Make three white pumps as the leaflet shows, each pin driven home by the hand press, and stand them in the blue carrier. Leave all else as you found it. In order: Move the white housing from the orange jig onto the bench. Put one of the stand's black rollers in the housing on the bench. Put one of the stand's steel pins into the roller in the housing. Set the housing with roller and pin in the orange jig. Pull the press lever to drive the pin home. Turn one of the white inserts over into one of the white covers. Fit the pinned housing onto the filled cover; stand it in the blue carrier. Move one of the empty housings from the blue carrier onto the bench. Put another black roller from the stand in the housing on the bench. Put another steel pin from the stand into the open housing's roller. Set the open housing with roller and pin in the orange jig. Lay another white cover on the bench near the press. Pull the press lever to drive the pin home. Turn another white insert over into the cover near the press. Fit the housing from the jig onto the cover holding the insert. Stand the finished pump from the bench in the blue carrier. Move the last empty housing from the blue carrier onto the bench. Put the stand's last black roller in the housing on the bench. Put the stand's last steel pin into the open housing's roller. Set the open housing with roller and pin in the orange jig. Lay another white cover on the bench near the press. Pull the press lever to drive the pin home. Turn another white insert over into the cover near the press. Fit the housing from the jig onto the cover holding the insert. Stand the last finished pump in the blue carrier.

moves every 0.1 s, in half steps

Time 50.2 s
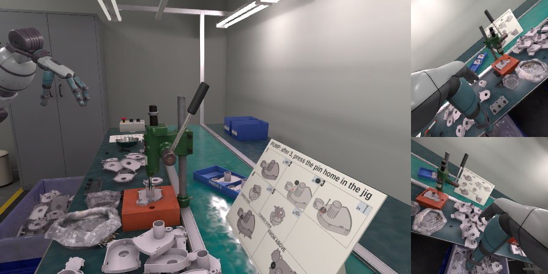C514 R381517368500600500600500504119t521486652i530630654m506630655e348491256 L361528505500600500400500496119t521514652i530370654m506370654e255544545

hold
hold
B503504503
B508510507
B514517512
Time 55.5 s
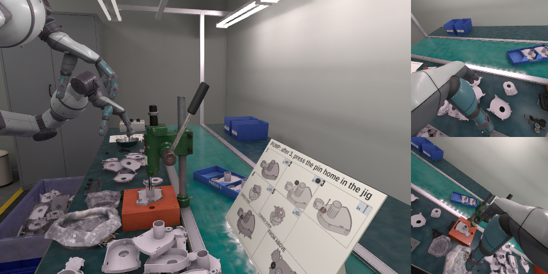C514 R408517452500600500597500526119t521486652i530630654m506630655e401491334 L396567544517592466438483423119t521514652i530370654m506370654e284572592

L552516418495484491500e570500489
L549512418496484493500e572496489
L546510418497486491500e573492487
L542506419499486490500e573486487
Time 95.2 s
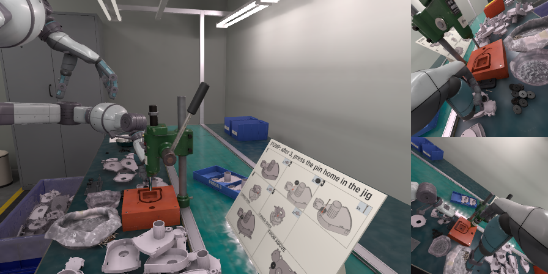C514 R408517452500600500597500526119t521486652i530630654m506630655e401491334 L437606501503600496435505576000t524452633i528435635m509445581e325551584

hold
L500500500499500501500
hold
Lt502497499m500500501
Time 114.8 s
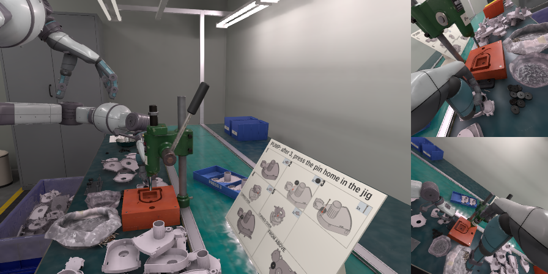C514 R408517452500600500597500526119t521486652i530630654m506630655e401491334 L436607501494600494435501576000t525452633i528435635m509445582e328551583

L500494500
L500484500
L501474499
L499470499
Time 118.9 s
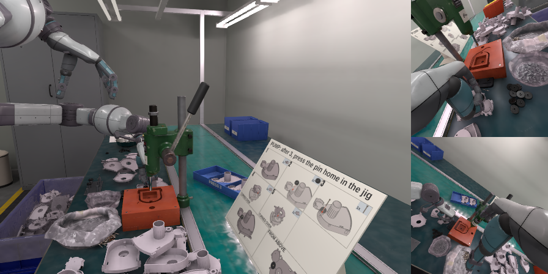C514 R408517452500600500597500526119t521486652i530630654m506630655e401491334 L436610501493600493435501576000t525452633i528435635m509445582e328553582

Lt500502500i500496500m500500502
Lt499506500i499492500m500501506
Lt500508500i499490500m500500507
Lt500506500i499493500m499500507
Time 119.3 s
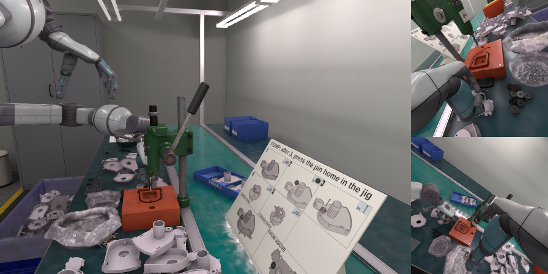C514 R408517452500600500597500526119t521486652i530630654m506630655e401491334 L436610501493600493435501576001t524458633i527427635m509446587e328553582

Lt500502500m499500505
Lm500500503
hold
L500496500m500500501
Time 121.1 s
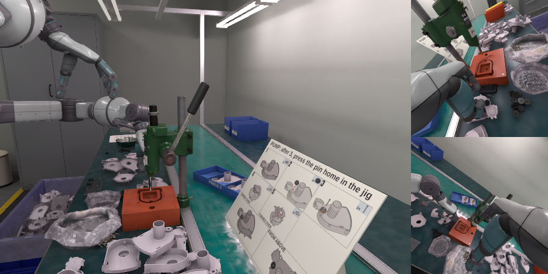C514 R408517452500600500597500526119t521486652i530630654m506630655e401491334 L436597501493600493435501576026t524472646i525408650m508444612e328547583

Lt499543512i504457508m500437552
Lt498533503i506475501m502435530
Lt497517499i506490499m503461507
Lt498507498i504495499m501482499
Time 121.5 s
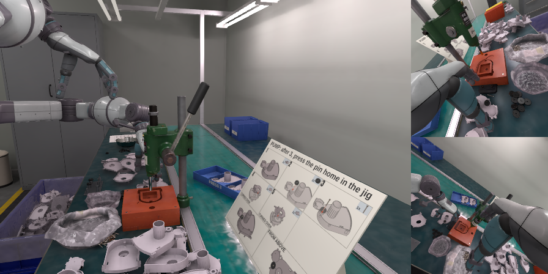C514 R408517452500600500597500526119t521486652i530630654m506630655e401491334 L436597501493600493435501576117t522512652i532373654m509375654e328547583

Lm500493500
hold
hold
hold
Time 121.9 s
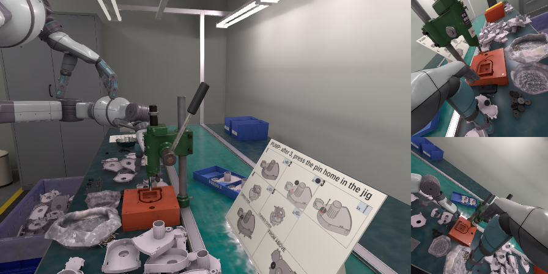C514 R408517452500600500597500526119t521486652i530630654m506630655e401491334 L436597501493600493435501576119t521513652i533370653m509370655e328547583

hold
hold
L504494507493492504500t500492502i500506501m500502500
L507490513487482507500t500489502i500509501m500505500
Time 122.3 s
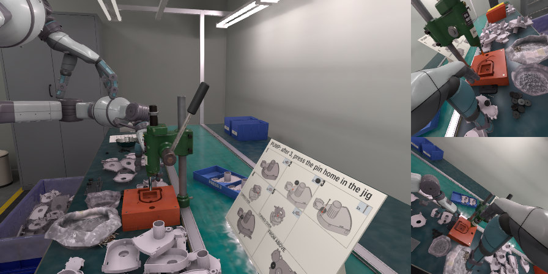C514 R408517451500600500597500526119t521486652i530630654m506630655e401491334 L437596502492599490433502574116t521509653i533374654m509371655e328547583

L511490520483476511500t500487501i500511501m500508500
L509494522480474511500t500488500i501510500m500510500
L511500523480472511500t500490500i501510500m500511500
L509502524480472511500t500490500i500510500m500511500
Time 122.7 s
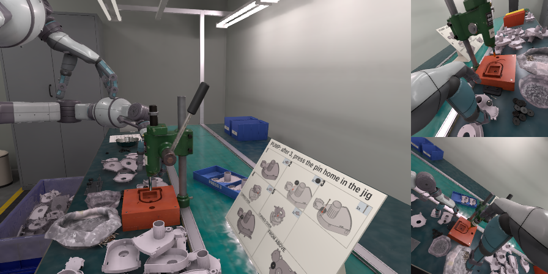C514 R408517452500600500597500526119t521486652i530630654m506630655e401491334 L438595505488596475420505560087t521494653i534388655m509384655e325549585

L511502523480472511500t500490500i500510500m500510500
L509504524478472512500t500489500i500510500m500510500e481502509
L511506523478470512500t500490500i500510500m500510500e481504509
L511506523480472511500t500493500i500505500m500511500e478506509
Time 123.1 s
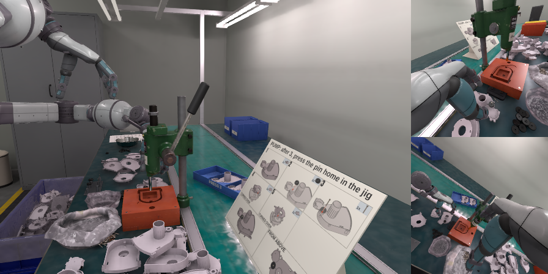C514 R408517452500600500597500526119t521486652i530630654m506630655e401491334 L441595509487590459409505542061t521481653i534401655m509398655e321550586

L509510522480472511500t500499500i500505500m500506500
L509510522480472511500t500499500i500504500m500505500
L508512517480472511500t500501500i500501500m500501500
L508514514480472511500t500495499i500502499m500503499
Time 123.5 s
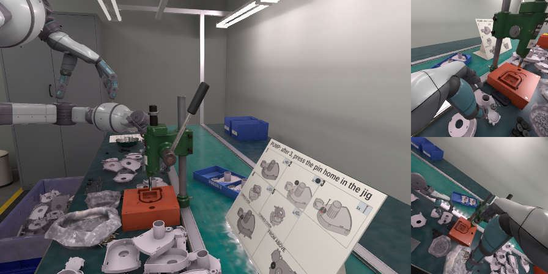C514 R408517452500600500597500526119t521486652i530630654m506630655e401491334 L442597512489582445403502523056t521480653i534404655m509403655e317553588

L505514511483476511500t500498500i500501500m500502500
L504514507486480508500t500497500i500502500
L501510501493488504500t500501500i500500501
hold
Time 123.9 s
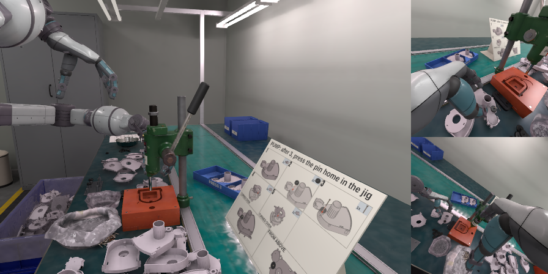C514 R408517452500600500597500526119t521486652i530630654m506630655e401491334 L443599513492577437401499511052t521478653i534406655m509405655e315554589

hold
hold
L500500500i500500499
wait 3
L499514487t500497500i500503500m500504500
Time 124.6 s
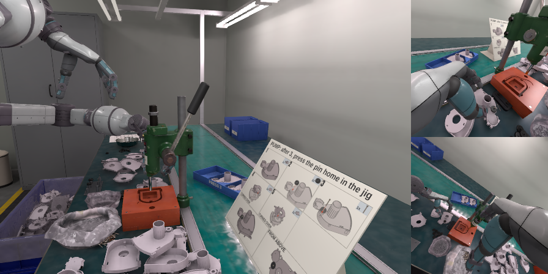C514 R408517452500600500597500526119t521486652i530630654m506630655e401491334 L443599513492577437401499511052t521478653i534406654m509405655e314554589

L498526474499500499500t500495500i500504500m500505500
L497534470i500504500m501505500
L498530477t500499500i500499500m500501500e506504497
L498528480t500496499i500501500m500502499
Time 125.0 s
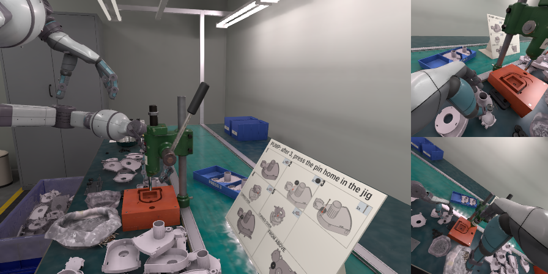C514 R408517452500600500597500526119t521486652i530630654m506630655e401491334 L443606508492577437401500511044t521474653i534409654m509410655e315556588

L498522480t500499500i500502500m500501500
L498516486t500498500i500501500m500502500
Lt500501500m500500501
Lt500500501m500501500
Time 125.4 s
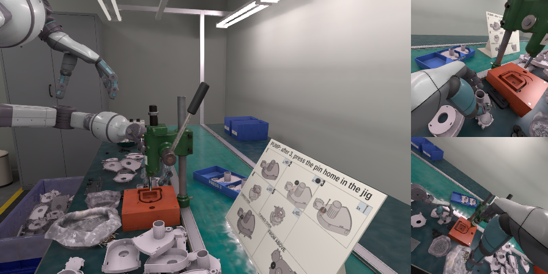C514 R408517452500600500597500526119t521486652i530630654m506630655e401491334 L443608506493577437401500511041t522473653i534410654m509412654e316557587

Lt500495499i500502500m500502499
Lt501490499i499505500m500504499
R509496495501500501500t500503501i500497501m500497500 Lt500498500i500502500m500503500
R524490488504500507500t500506501i500493501m500493500 Lt499499501i500503501m500505501
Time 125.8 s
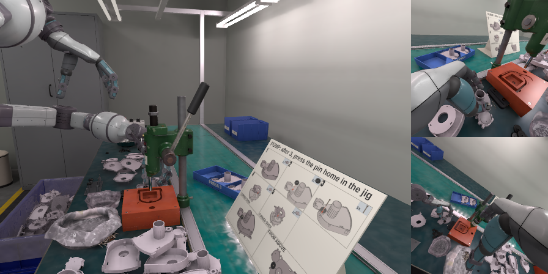C514 R409517451499600501597501526119t521488652i530628654m506628654e401491334 L442608506493577437401500511033t522467653i533413654m509415654e316557587

R540486479507500510500t500509501i500491501m500490500 Lt499504501i500506501m500508501
R553486469508500512500t500510500i500491500m500490500 Li500509500m500510500
R559486464510502513500t500510500i500491500m500490500 Lm500505500
R561486462510502513500t500511500i500490500m500490500 Li500507500m500500499
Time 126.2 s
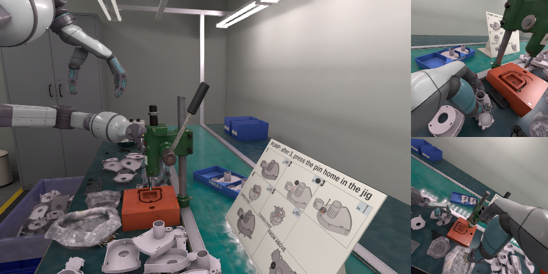C514 R419514445490599506596508526093t522501653i530614655m506615654e400497328 L443608506493577437401500511027t521470653i533422655m509423655e316557587

R559488464510502513500t500511500i500490500m500489500e490524460 Lt501491498i500503499m500503498
R560492465510500513500t500511500i500490500m500489500 Lt502482496i499506498m499507497
R562492464510500513500t500511500i500490500m500489500 Lt502476493i499508496m499511496
R563492465510502513500t500504500i500496500m500495500 Lt501481495i499507497m499510497
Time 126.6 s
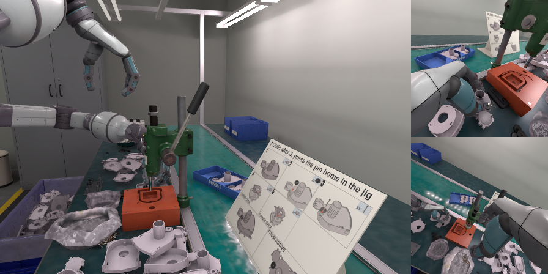C514 R431512438481597513595515526065t522515653i530601655m506601655e399502321 L442608506493577437401500511020t522465652i533425654m509424654e316557588

R563494465510502513500t500505500i500497500 Lt502480494i499508497m499511496
R563494468512502513500t500499500m500499500
R565494469512502513500t500502500i500495500m500496500e498518486 L499488499500496500500
R565496469512502513500i500498500m500499500e499516490 L496464496500492500500
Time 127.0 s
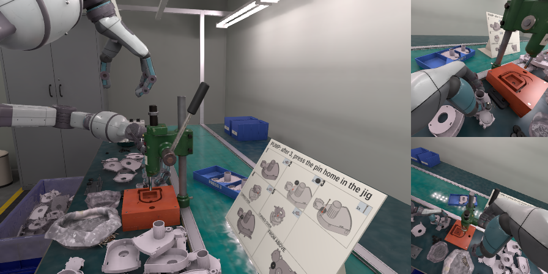C514 R443510432472594521594522526061t522516653i530598655m506598655e399507318 L442607505494577437400500510019t522465652i534425653m508424654e316557588

R563494471512500513500t500512499i500493499m500497499e503514497 L493446487500482497500
R562496472514502515500t500501500i500499500m500498500e506518500 L488446478503472494500t500484496i499506498m500509497
R562496475514502515500t500501500i500499500m500499500e507514504 L483456470503466494500t500487497i499505499m500508497
R563498476514502515500t500497500i500502500m500499500 L481466468502464493500t500484496i499506498m500509496
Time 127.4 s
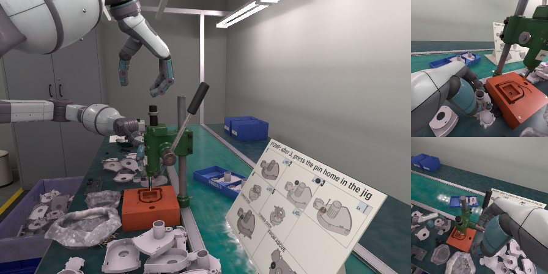C514 R454509427463589528592529528055t522521653i530595655m506597654e399510318 L441598502506578438400503494020t522465653i534425654m509424654e312548590

R564498481514502512500t500499500 L483472464502464493500t500481495i498508498m500511496
R566498482515502513500 L486476461502462493500
R567498481515502513500 L486474459502460493500
R570500481517500515500 L487474457503460492500t500481494i499508497m499511495
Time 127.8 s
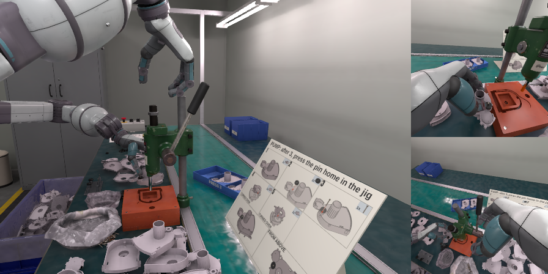C514 R468508423455580538588535531056t521520653i530596655m506596654e402513321 L438592494528578444407508465020t522465653i533425654m509424654e311550591

R570500487517500515500e517508530 L490474454503460492500
R570500489519502515500e516506529 L490476452503460492500
R570502492519502515500 L492478450503460492500
R568502494521500513500 L492482447503460492500
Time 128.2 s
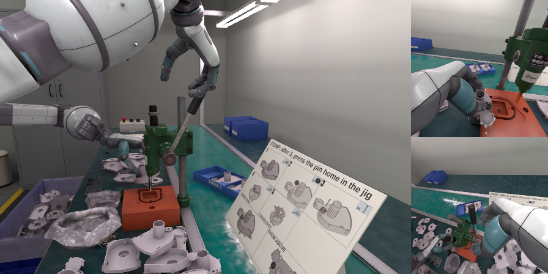C514 R480508422447571547585540535056t521520653i530596655m506596654e406515327 L437587486544577454418514444019t522465653i533426654m509424654e319555586

R568504499519500512500 L492486445503460494500e594530448
R566502503521500511500 L493490443503460494500e604524438
R563502509521500511500 L492494442503460494500e608524426
R559500513522498509500 L495500439504458493500e612526414
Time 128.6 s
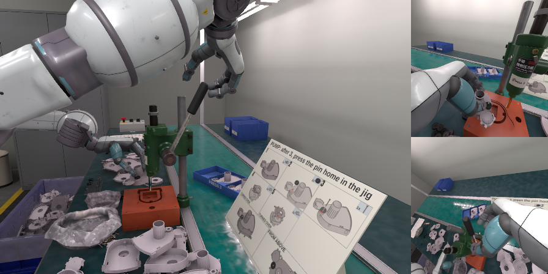C514 R495507422441557557581541542056t521520653i530596655m506596654e411517339 L435584475561574471440519422019t522465653i533426654m509424654e337560575

R553504519522498509500 L496510438504460493500e609532400
R546510523521496508500 L503524436504462496500e604538391
R539512527520496506500 L513532441504466496500e588538395
R525514529517496503500 L524530455504476496500e563526418
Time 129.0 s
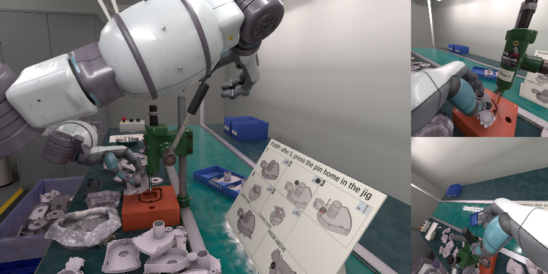C514 R504509427436545563577538551056t521520653i530596655m506596654e414516354 L437588464569571488462523410019t522465653i533426654m509424654e357567556

R512512524513498502500 L529522473506488497500
L520512489t498485496i499504499m499509496
Lt498487497i500503499m499508497
hold
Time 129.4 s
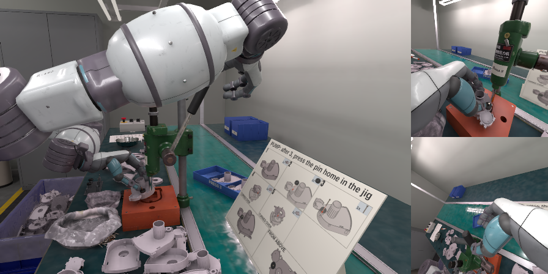C514 R504510430436542564577537553056t521520653i530596655m506596654e415518357 L441590462570571492465525410020t521465653i533425654m509424654e362569549

Lt498487497
hold
hold
hold
hold
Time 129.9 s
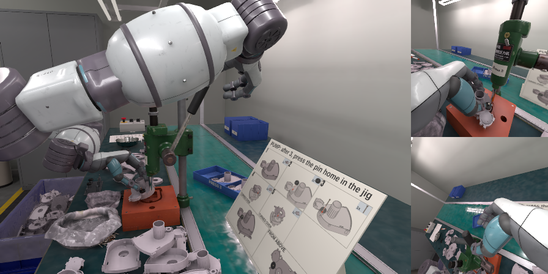C514 R504510430436542564577537553056t521520653i530596655m506596654e415518357 L440590462570571492464525410020t521465653i534425654m508424654e362569549

L504504499504502504500
L510508499508504509500
L516506499508504509500
L517504501505502506500
